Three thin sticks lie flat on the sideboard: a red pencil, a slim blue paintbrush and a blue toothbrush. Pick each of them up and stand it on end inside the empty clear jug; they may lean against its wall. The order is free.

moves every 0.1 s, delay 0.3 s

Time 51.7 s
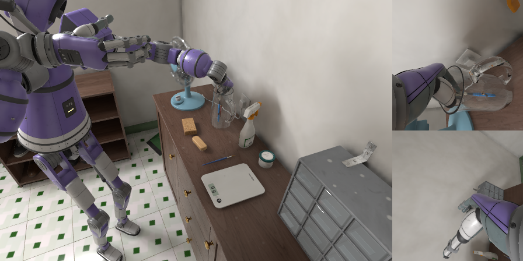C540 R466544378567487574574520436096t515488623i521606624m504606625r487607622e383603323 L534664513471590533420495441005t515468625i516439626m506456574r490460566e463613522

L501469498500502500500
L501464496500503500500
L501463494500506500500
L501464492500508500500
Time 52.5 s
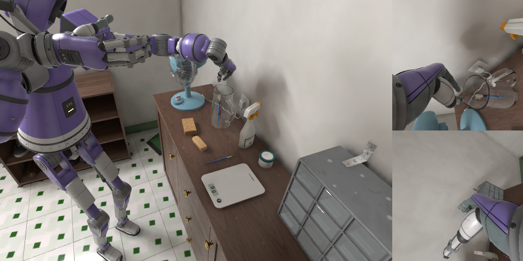C540 R466544378567487574574520436096t515488623i521606624m504606625r487607622e383603323 L534640510475590536414496450005t515468625i516439626m506456574r490460566e464606524

L500498496500504500500
hold
hold
L500500500
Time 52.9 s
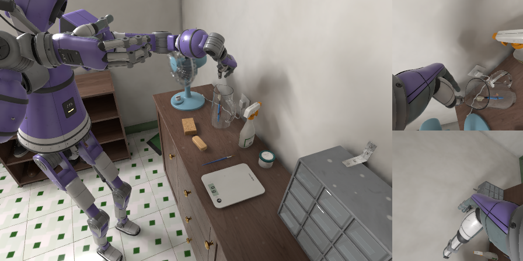C540 R466544378567487574574520436096t515488623i521606624m504606625r487607622e384603323 L535635507479590538409496459005t515468625i516439626m506456574r490460566e464603525

Li499499500
Lt500504501i499494501
Lt500516502i499480502
Lt500531501i499466500
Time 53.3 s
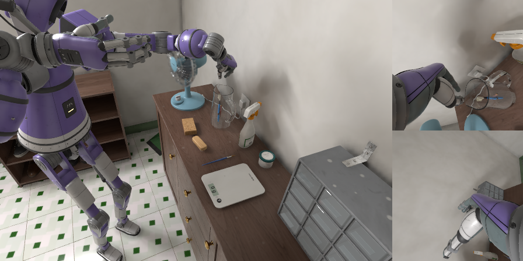C540 R466544378567487574574520436096t515488623i521606624m504606625r487607622e384603323 L535635507479590539409496460005t515468625i516439626m506456574r490460566e464603525

Lt500537498i500465497
Lt501529496i501476496
hold
hold
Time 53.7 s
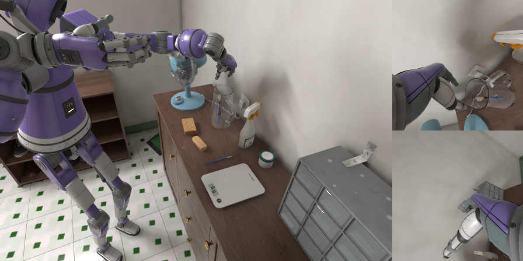C540 R466544378567487574574520436096t515488623i521606624m504606625r487607622e384603323 L535635507479590539409496460041t515490627i514412627m506456574r490460566e464603525

hold
hold
L498503495500503500500t500490502i500511502
L496507489500507500500t499485501i499516500
